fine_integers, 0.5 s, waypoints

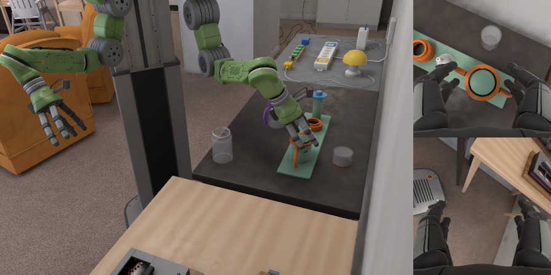R 326 -302 989, 45 36 -82, 89 -26 37, 126, tips 18 -74 147, 18 74 147, -18 74 147, -18 -74 147. L 511 375 911, 17 50 -85, 95 -32 0, 90, tips 18 53 147, 18 -53 147, -18 -53 147, -18 53 147. Base. Camera 1322 -171 1516, -81 23 -53, 31 95 -7
32626,-30156,98855,23004,19109,9481,12610,1843,-7382,14668,1842,7363,14674,-1842,7363,14674,-1842,-7363,14674,51104,37500,91120,-22290,-15975,-6371,9012,1842,5291,14677,1842,-5321,14655,-1842,-5320,14655,-1842,5322,14654,0,0,0

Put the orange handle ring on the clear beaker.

32629,-30147,98859,22997,19106,9489,12610,1843,-7381,14668,1842,7362,14674,-1842,7362,14674,-1842,-7362,14674,51132,37516,91128,-22293,-15970,-6375,6375,1842,3989,14679,1842,-4090,14654,-1842,-4090,14654,-1842,4092,14653,2,-15,-3
